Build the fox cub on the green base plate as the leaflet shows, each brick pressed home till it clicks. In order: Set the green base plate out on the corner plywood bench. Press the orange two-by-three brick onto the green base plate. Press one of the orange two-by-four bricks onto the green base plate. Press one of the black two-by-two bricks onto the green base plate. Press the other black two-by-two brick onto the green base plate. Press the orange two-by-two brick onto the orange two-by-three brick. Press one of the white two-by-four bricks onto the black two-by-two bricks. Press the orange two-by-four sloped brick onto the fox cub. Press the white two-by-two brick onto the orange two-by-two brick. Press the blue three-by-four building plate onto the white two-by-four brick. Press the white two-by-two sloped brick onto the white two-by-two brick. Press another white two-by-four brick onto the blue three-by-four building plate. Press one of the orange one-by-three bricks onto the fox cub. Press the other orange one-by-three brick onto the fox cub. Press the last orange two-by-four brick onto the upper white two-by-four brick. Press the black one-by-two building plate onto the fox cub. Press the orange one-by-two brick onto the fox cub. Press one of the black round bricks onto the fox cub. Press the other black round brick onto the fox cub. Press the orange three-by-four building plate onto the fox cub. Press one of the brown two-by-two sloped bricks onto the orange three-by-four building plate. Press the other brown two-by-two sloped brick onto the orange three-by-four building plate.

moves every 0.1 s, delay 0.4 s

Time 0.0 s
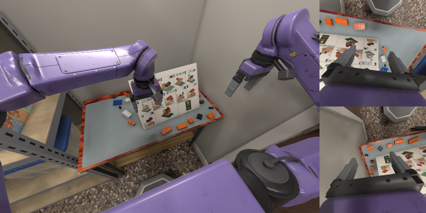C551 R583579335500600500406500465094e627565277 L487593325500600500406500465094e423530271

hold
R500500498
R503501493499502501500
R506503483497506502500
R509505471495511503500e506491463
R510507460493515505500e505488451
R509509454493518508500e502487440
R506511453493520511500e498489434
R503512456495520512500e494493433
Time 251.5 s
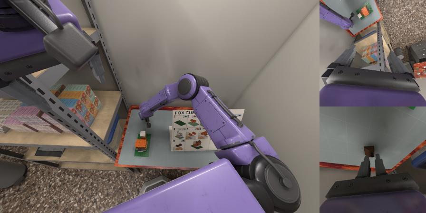C551 R472677366484595527416501446018e537565327 L458537291478596519432499427094e409510229

R504505503496449488500e488527498
R504516502498450487500e479530495
R503525502500455489500
R502529501501462491500
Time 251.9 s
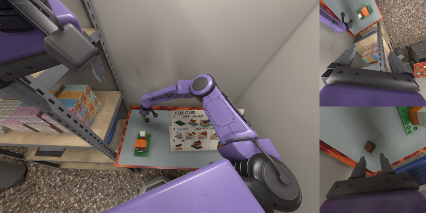C551 R472670366485599506466500406041e544572330 L458537291478596519432499427094e409510229

R502522501501475494500
R501512500
hold
hold
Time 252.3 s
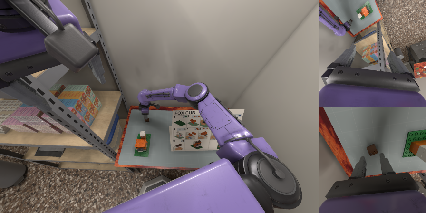C551 R473677367497600499519500402041e537582327 L458537291478596519432499427094e409510229

hold
hold
R499505499
R499511499
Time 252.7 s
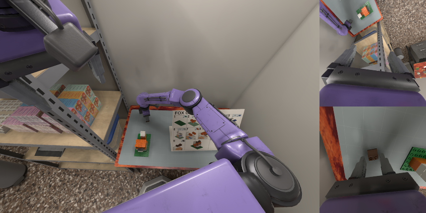C551 R474680367500600499530499404041e535585326 L458537291478596519432499427094e409510229

R499517499
R499519500
R500516500
R500510500
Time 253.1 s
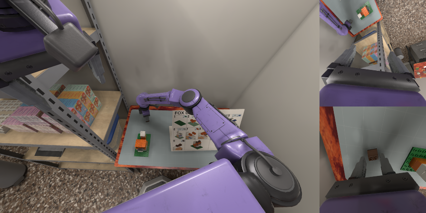C551 R473682367500600500529500404041e535586326 L458537291478596519432499427094e409510229

hold
hold
hold
R500500500500500500460
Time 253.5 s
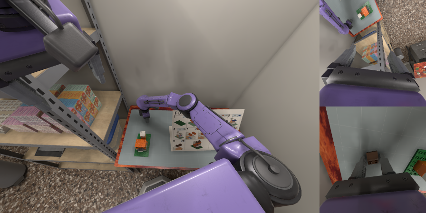C551 R473687367500600499529499404041e532590324 L458537291478596519432499427094e409510229

hold
hold
hold
hold
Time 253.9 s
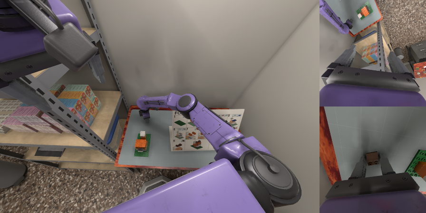C551 R473687367500600500529500404030e532590324 L458537291478596519432499427094e409510229

hold
R500485498500501500500
R499469496500502500500
R498451487500505500500e520460513
R496444473500508500500e522453512
R494445457500510500500
R493451445500512499500
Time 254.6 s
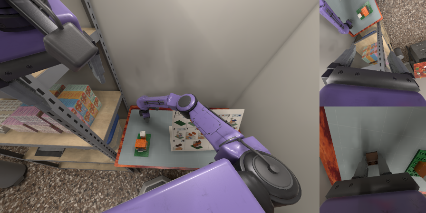C551 R473685366500600500529500404030e534587325 L458537291478596519432499427094e409510229

R491462435499513499500
R490471429499513499500e499460495
R490481426499513500500e493468493
R490488426499512500500
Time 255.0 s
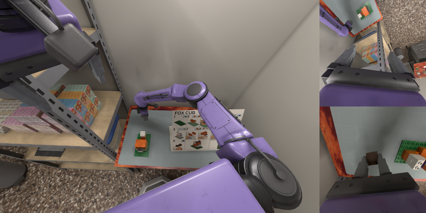C551 R472668357499600501520501402030e540570329 L458537291478596519432499427094e408510229

R490495432499510500500
R491500440499508500500
R493508454499506500500
R496513469e485504496 L500500500
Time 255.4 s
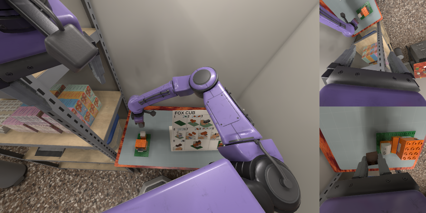C551 R468658332500600501504501400030e539557327 L458537291478596519432499427094e409510229

R498513484e491507499
hold
hold
R500500499
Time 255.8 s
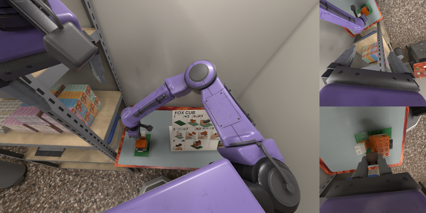C551 R466659315500600500496500400030e532553324 L458537291478596519432499427094e409510229

hold
hold
hold
hold
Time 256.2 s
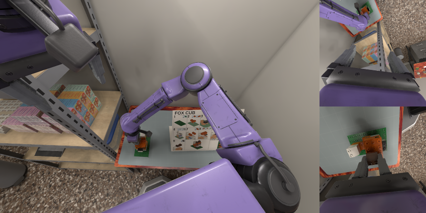C551 R466661313500600500495500400030e531555323 L458537291478596519432499427094e409510229

hold
R500501500
R500502500
R500503500
R500503501
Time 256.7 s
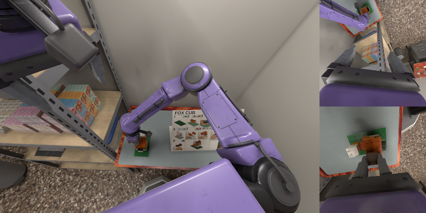C551 R466661313500600500495500400030e531555323 L458537291478596519432499427094e409510229

R501505501
R501507500
R500509500
R500511500
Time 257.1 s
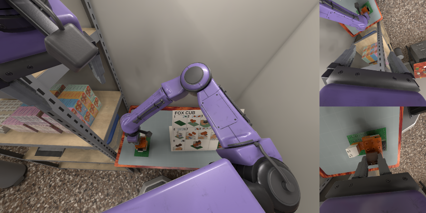C551 R466662313500600500495500400030e531555323 L458537291478596519432499427094e409510229

R500511500
hold
hold
hold
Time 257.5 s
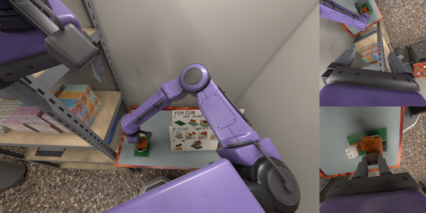C551 R465663313500600500495500400030e530556324 L458537291478595519432499427094e408510230

R500504500
R500500500500500500510
R500500500500500500507
R500498500
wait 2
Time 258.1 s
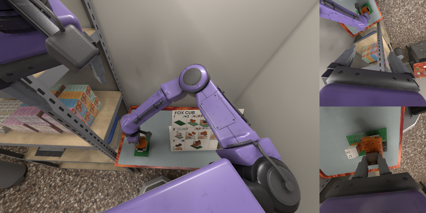C551 R466664313500600500496500400041e530556324 L458537291478596519432499427094e408510229

hold
hold
hold
hold
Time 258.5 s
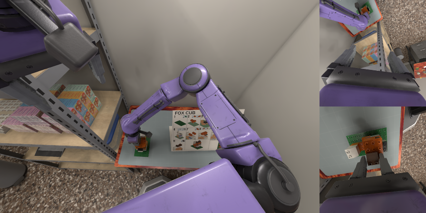C551 R466663313500600500496500400037e530555323 L458537291478596519432499427094e409510229

hold
R501485500500501500500e506493500
R506471500500504500500e513482499
R524461499499513500500e530468499
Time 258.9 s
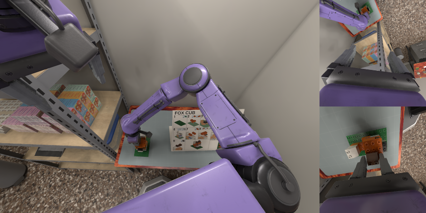C551 R466663313500600500495500400037e530555323 L458537291478596519432499427094e409510229

R545463497499523501500e544459497
R564471497498532501500e556458495
R573479499498538501481e562462492
R578487502497541501500e565469488
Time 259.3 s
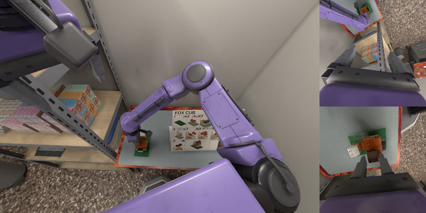C551 R470654313500600500488500401037e535550323 L458537291478596519432499427094e409510229

R579493504497544501500e565475484
R578498505497545500500e565481481
R576501504496545500500e563486478
R573502502496543499500e560490476
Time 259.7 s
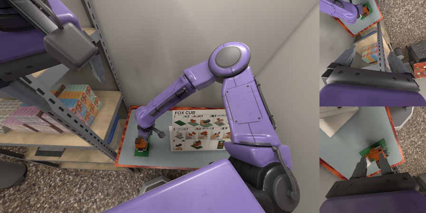C551 R490647313497600499453498412018e554537321 L458537291478596519432499427094e408510229

R572503501496542498500e557492472
R572504499496542497500e554494468
R574504497495542497500
R576505494495543496500
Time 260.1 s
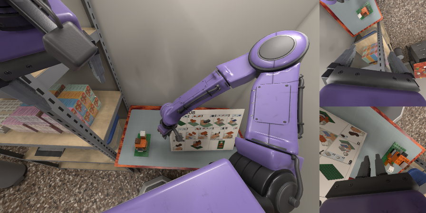C551 R518647315495600496413494451018e576531314 L458537291478596519432499427094e409510229

R577505492495543495500e527483458
R578506491495543494500e502471464
R579506491496542493500e483466473
R578506493497540493500e475470482
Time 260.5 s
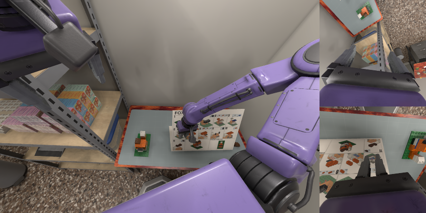C551 R543648314495600493400495498018e595530302 L458537291478596519432499427094e409510229

R577506495499538493500e478479490
R575506497500535493500e486488495
R575507498501533494500e494495499
R574508499501531495500e501501502
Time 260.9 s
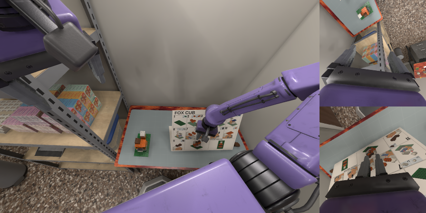C551 R568651312497599490410502544018e594521292 L458537291478596519432499427094e409510229

R573508499502530495500e506506503
R571509500502529495500e512510503
R571510501503528496500e516513503
R570512502504528497500e520518503
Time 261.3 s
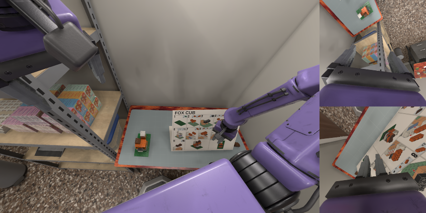C551 R589653311498600491430505571018e592518290 L458537291478596519432499427094e409510229

R570515502504528497500e522521505
R568520502504530498500e524527508
R563527502503530498500e524533512
R551537505503523499500e524541516
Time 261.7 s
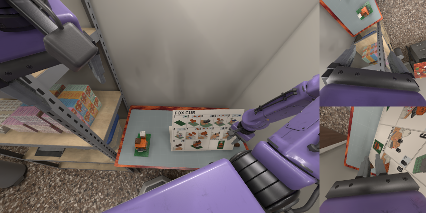C551 R612656312499600494458505590018e598522291 L458537291478596519432499427094e409510229

R538545508
R523546510502500499500
R513541510502492499500
R505528507
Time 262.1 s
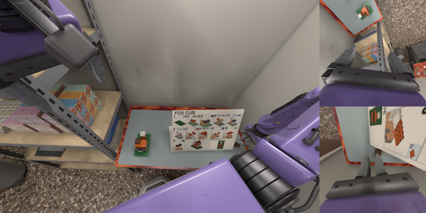C551 R634667313499600498491501600018e606533294 L458537291478596519432499427094e408510229

R502514503501495499500
R500504501
hold
hold
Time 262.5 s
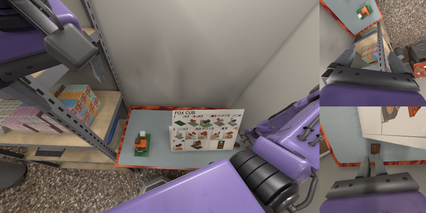C551 R639679316499600500487500599018e612546297 L458537291478596519432499427094e408510229

hold
R500503500
R500506500500499500500
R500509499
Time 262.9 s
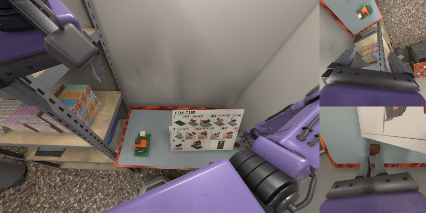C551 R639680316500600500485500599018e613547297 L458537291478596519432499427094e409510229

R500510500
R500508499
R500505500
hold
hold
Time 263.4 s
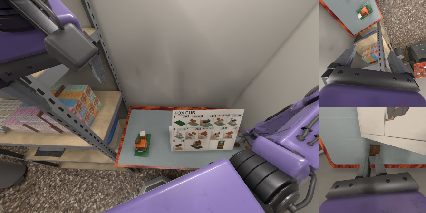C551 R639682316500600500484500599018e613550297 L458537291478596519432499427094e409510229

hold
R500500500500500500482
hold
hold
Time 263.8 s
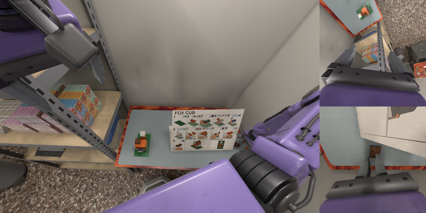C551 R639684316500600500484500599018e614551298 L458537291478596519432499427094e409510229

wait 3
R501482499500503498500
R502464498499506497500
R502445499499508496500
R500436499499507496500
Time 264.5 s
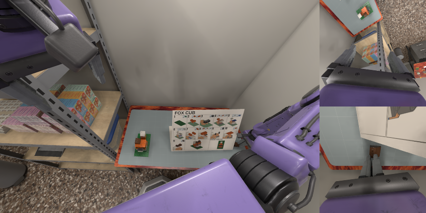C551 R639684316500600500484500599008e614551298 L458537291478596519432499427094e409510229

R495431502500505497500
R489430504500501498500
R481431508501497500500e453451490
R474433511501494502500e445456493
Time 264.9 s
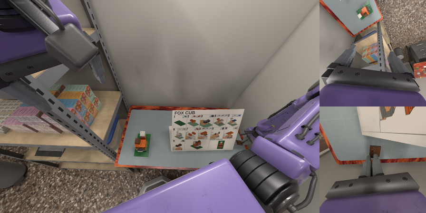C551 R639669316504600500492501600008e607538297 L458537291478596519432499427094e409510229

R463436516501490503500e436461498
R454439520501488503500e430467499
R445444525501487503500e428472496
R440449527500487503500e428479493
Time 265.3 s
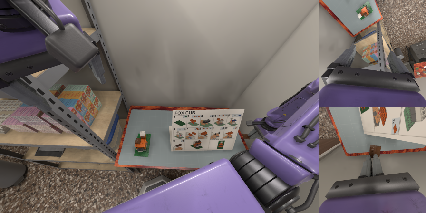C551 R634646318506600501491500600008e592521294 L458537291478596519432499427094e409510229

R435455529500486502500e430485490
R433461531499486502500e437490486
R432467532499485501500e447493484
R433472532499484501500e457496483
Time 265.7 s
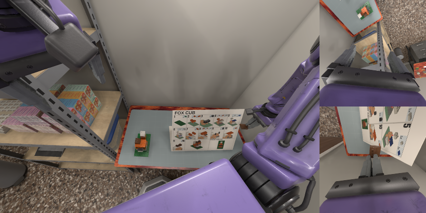C551 R616624326503600503476498597008e568510292 L458537291478596519432499427094e409510229

R436477532499482501500e465499486
R438482534499480501500
R437489536499476501500
R435495539499471501500
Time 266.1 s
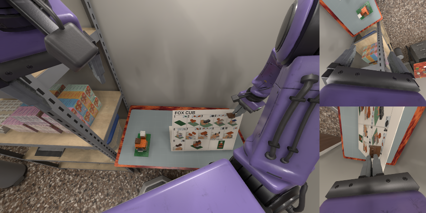C551 R596614335502600502462499592008e548507287 L458537291478596519432499427094e409510229

R433503538498467501500
R433510536498463501500
R434516531498462501500
R435521526499461502500
